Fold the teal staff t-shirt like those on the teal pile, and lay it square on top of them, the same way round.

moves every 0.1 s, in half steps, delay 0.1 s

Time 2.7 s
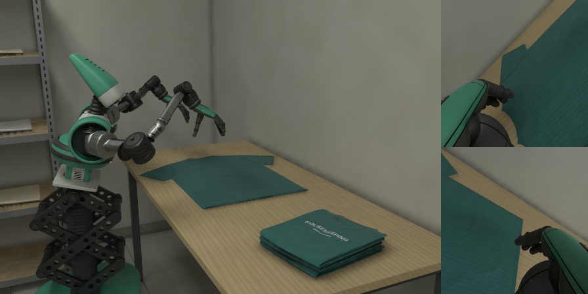C516 R484618715500600499598500520096t515488623i521606624m504606625r487607622l472604602e421614650 L439622807499600500402499480096t515512623i521394624m504394625r487393622l472396602e373605870

hold
R501498484500504500500
R501494459500512500500
R501492439500518500500
R500492432500520500500 L499498498
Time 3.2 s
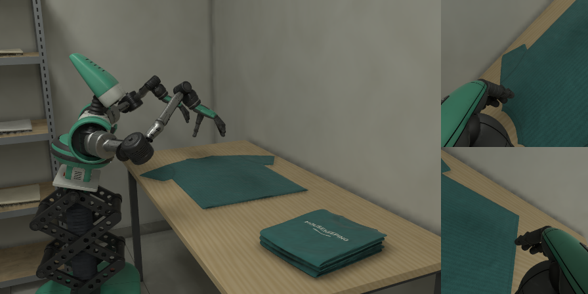C516 R484617708500600499599500513096t515488623i521606624m504606625r487607622l472604602e419614647 L440622807499600500402499480096t515512623i521394624m504394625r487393622l472396602e373606870

R500492432500520500500
R500492429500522500500
R501490423500522500500
R502490418500524500500
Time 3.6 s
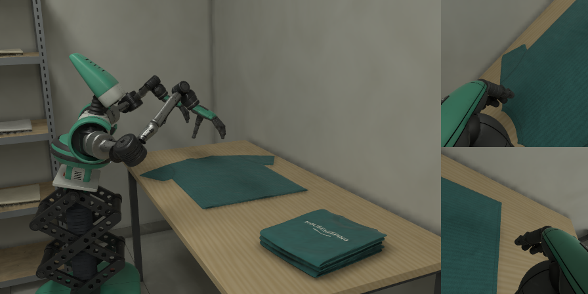C516 R484615693500600500600500497096t515488623i521606624m504606625r487607622l472604602e413614641 L439622807499600500402499480096t515512623i521394624m504394625r487393622l472396602e373606870

R502490415500524500500
R502490412500526500500
R501488410500526500500
R502488408500528500500
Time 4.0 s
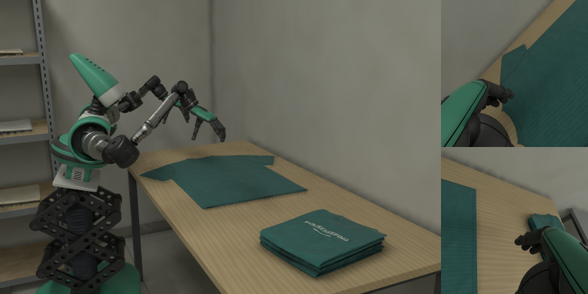C516 R484613675500600500598500479096t515488623i521606624m504606625r487607622l472604602e407614637 L439622807499600500402499480096t515512623i521394624m504394625r487393622l472396602e373606870

R502490408500528500500
R502490408500526500500
R502490412499526498500
R502490415497526500500
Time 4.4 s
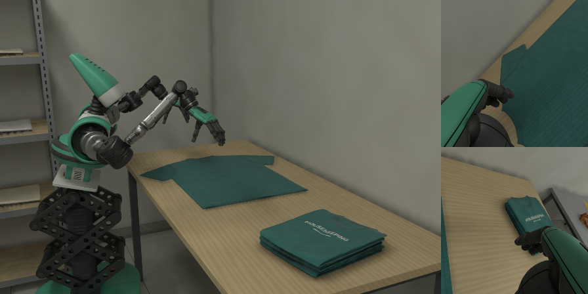C516 R485611658500600501593500463096t515488623i521606624m504606625r487607622l472604602e403614634 L439622807499600500402499480096t515512623i521394624m504394625r487393622l472396602e373606870

R500490419498524501500
R500490422500522500500
R501490426500522500500
R502492430499522498500
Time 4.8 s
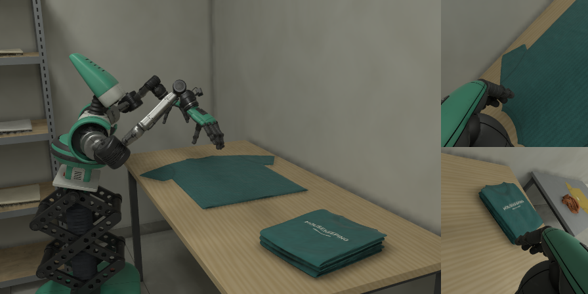C516 R485609639500600500584501446096t515488623i521606624m504606625r487607622l472604602e401613633 L439622807499600500402499480096t515512623i521394624m504394625r487393622l472396602e373606870

R502492435499520498500
R502492438500518500500
R500494454500514500500
R500498477
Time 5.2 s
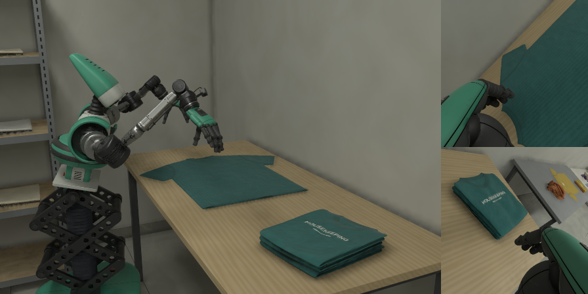C516 R485608627500600501576501435096t515488623i521606624m504606625r487607622l472604602e401612633 L439622807499600500402499480096t515512623i521394624m504394625r487393622l472396602e373605870

hold
hold
R502498499
R511498484499492498500
R523498467499484496500
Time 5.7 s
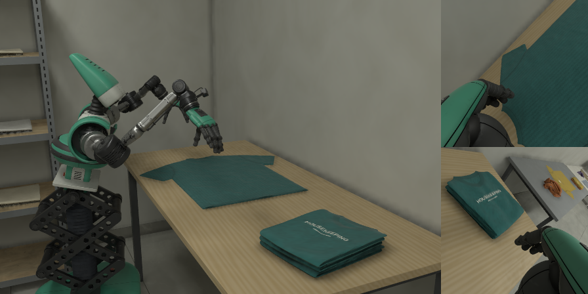C516 R486608626500600500576500435096t515488623i521606624m504606625r487607622l472604602e401612633 L439622807499600500402499480096t515512623i521394624m504394625r487393622l472396602e373605870

R531500455499480493500
R535500450500478490500
R537498446500478490500
R537498446498478491500
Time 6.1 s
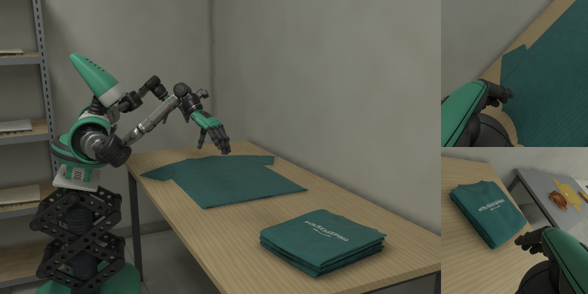C516 R492608616505600500585496447096t515488623i521606624m504606625r487607622l472604602e403612634 L439622807499600500402499480096t515512623i521394624m504394625r487393622l472396602e373606870

R533498451498478491500
R528498458498482491500
R518498474499490496500
R507498492499496498500
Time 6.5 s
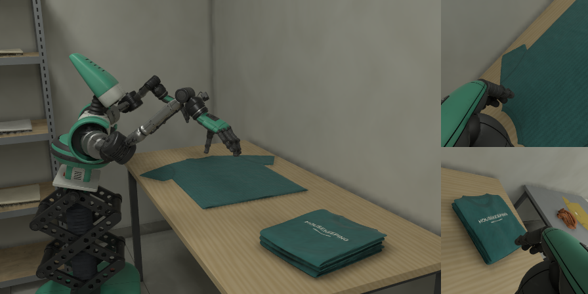C516 R499608607509600501591492459096t515488623i521606624m504606625r487607622l472604602e407609637 L439622807499600500402499480096t515512623i521394624m504394625r487393622l472396602e373605870

hold
hold
hold
B503496500
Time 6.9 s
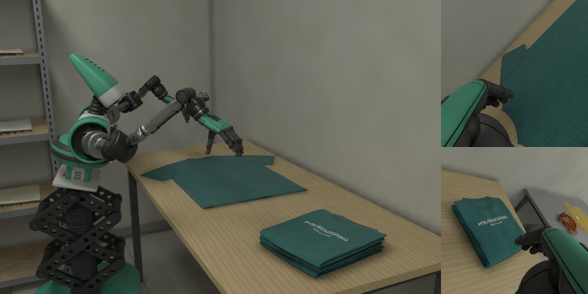C516 R499608607510600501591491460096t515488623i521606624m504606625r487607622l472604602e407609637 L439622807499600500402499480096t515512623i521394624m504394625r487393622l472396602e373605870

B509490500
B516483500
B522477499
B528470499
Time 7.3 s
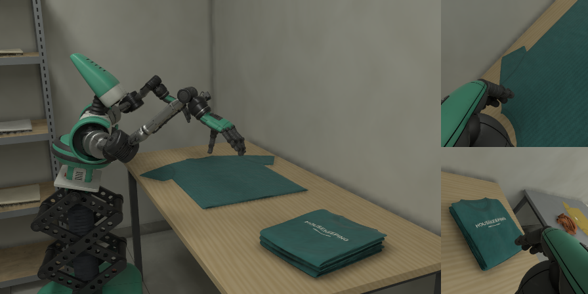C516 R504607603510599500591491460096t515488623i521606624m504606625r487607622l472604602e413609632 L444622804500600500402500480096t515512623i521394624m504394625r487393622l472396602e380606865

B533465499
B536462499
B537460499
R502500499 B538459499
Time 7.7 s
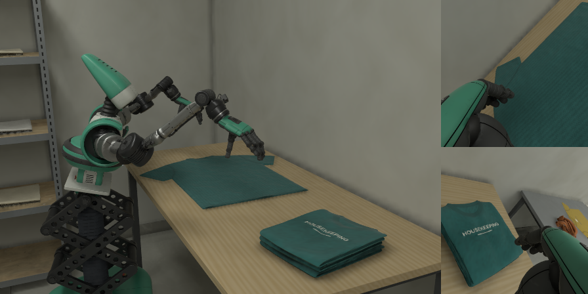C516 R520608590510600501591491460096t515488623i521606624m504606625r487607622l472604602e430609620 L461622791499600500402499480096t515512623i521394624m504394625r487393622l472396602e398606852

B538459499
B537461499
B535463499
B531467499
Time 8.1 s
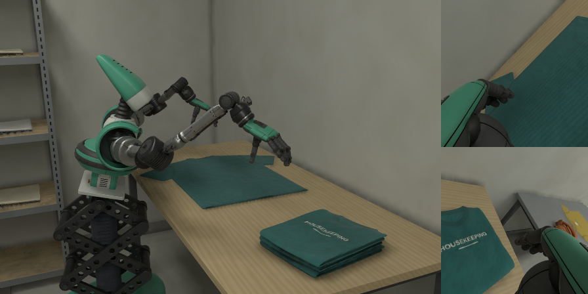C516 R539608576510600501591492460096t515488623i521606624m504606625r487607622l472604602e448609607 L480622777499600500402499481096t515512623i521394624m504394625r487393622l472396602e416605839

B526472499
B520478500
B514485500
B507492500
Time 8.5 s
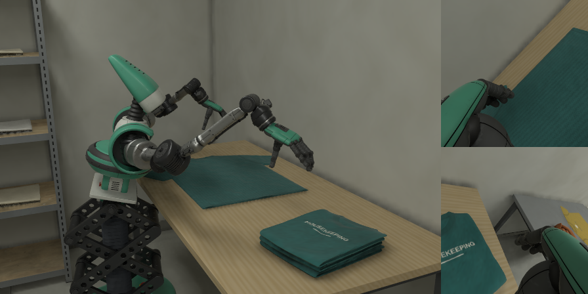C516 R551608567509600501591492460096t515488623i521606624m504606625r487607622l472604602e459609599 L493622768499600500402499481096t515512623i521394624m504394625r487393622l472396602e427605831

hold
hold
hold
hold
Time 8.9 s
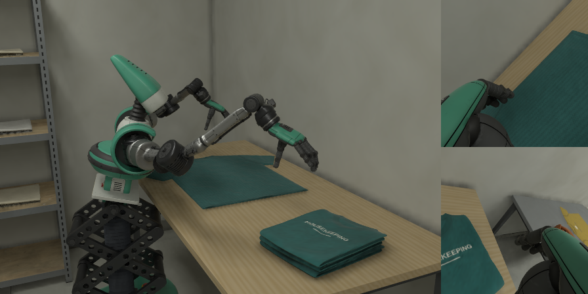C516 R551607567510600501591491460096t515488623i521606624m504606625r487607622l472604602e459609598 L493622768499600500402499481096t515512623i521394624m504394625r487393622l472396602e428605831

hold
hold
hold
R498498504 L500500503m500501500r500501500
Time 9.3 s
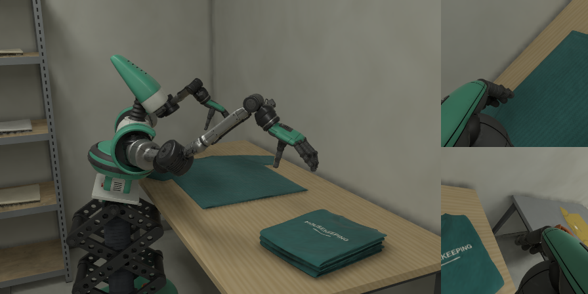C516 R552608566510600501591491459096t515488623i521606624m504606625r487607622l472604602e460609598 L493622768499600500402499481096t515512623i521394624m504394625r487393622l472396602e428606831

R500500523500498500500t500506501i500494501m500494500r500494500l500496502 L509500508t500494501i500506501m500506500r500506500l500504502
R502502544500494500500t500511501i500489501m500488500r500488500l500491504 L519502518t500489501i500511501m500512500r500512500l500509504
R501502557498492501500t500511501i500488501m500488500r500488500 L526502523500502500500t500488501i500512501m500512500r500512500
R499500561498492501500t500512500i500488500m500488500r500488500 L526504523t500487500i500512500m500512500r500512500l500504502
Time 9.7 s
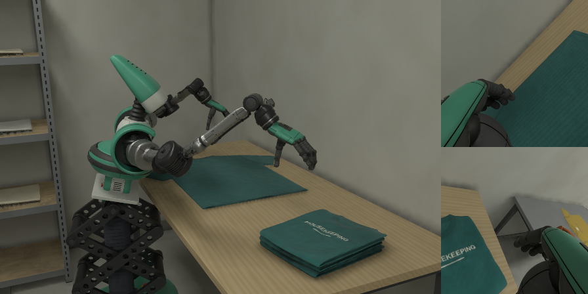C516 R552608572510600501592491462085t515496624i521596626m504597625r488597622l472598605e458611597 L496622770499600500402499481085t515503624i521404626m504403625r488403622l472402605e428606831

R501500563501492502500t500512500i500489500m500488500r500488500l501495503 L527504525t500488500i500511500m500512500r500512500l500505503
R501502563501492502500t500512500i500490500m500488500r500488500l501490503 L527504525500502497500t500488500i500510500m500512500r500512500l501510503
R503504566500492500500t500502500i500501500m500499500r500495500l500490502 L528506526t500498500i500499500m500501500r500505500l501511502
R504506570500492500500t500511500i500495500m500498500r500495500l500491501 L529506528t500489500i500505500m500502500r500504500l500509501
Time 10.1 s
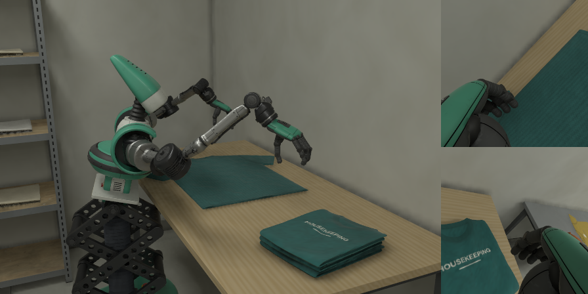C516 R552608585509600500594492467057t515510624i521583626m504583625r488583622l473588609e458613596 L502623775500600500402500483057t515489624i521417626m504418625r488418622l473412609e427608832

R505508575501490502500t500501500i500498500m500497500r500498500l500498500 L532508531500502500500t500499500i500502500m500503500l500501500
R506510579501490502500t500503500i500496500m500495500r500497500l500496500 L535510531t500497500i500504500m500505500r500504500l500503500
R505512582500490503500m500498500r500498500 L536512533500502497500t500497500i500502500m500501500l500503500
R505512585498488501500t501516498i500492499m500497499 L536512533500504497500t501481497i500510499m500503499
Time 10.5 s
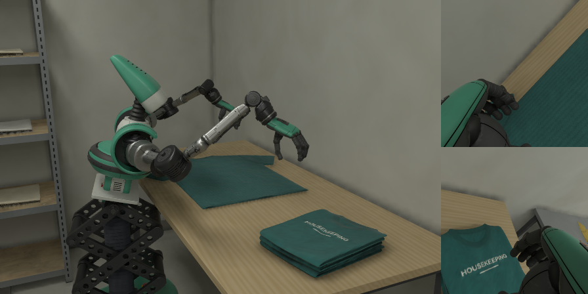C516 R553610601508600501596492473052t515514625i521581626m504580625r488580622l472582609e459614597 L509625781500600500401500484051t515485625i521419626m504420625r488421622l473418609e427610832

R507514591500486500500t500501500i500498500m500498500 L538514536t500499500i500502500m500502500
R510518594500486500500t500507499i500496500m500496500 L539516538i501500500
R511520595500486503500t499494500i500501500m500499500 L542518538502502499500t499509501i500497500e500502500
R512522597500486503500i500501500 L542520538500504497500
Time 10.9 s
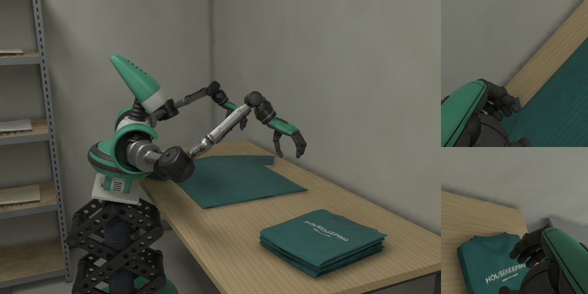C516 R555614620508600501598492483040t515521624i521576626m504577625r488579622l472580609e463616600 L517629789500600500401500486044t515482624i521423626m504422625r488422622l473419609e428611832

R513526599500486500500m500501500 L544520540500504497500
R515530600500486500500 L542526541t500501500
R515532600498484501500 L545526541500504497500
R516534599500484503500 L545528541
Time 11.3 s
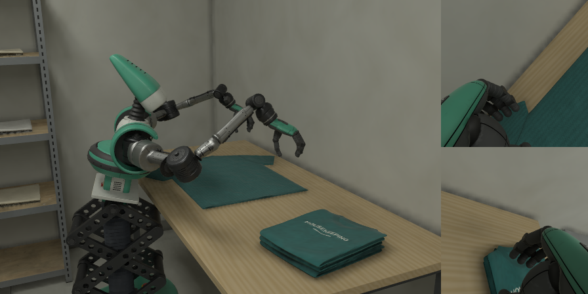C516 R558620641507600501600493493046t515517624i521578626m504578625r488579622l472580609e469617606 L526633797501600500401501488047t515484624i521422625m504422625r488422622l473419609e429613831

R518536598500484503500 L543530542500504497500
R519536596500484500500 L542530541
R521538595500486500500 L542530541500504500500
R521540592500486500500 L541530539
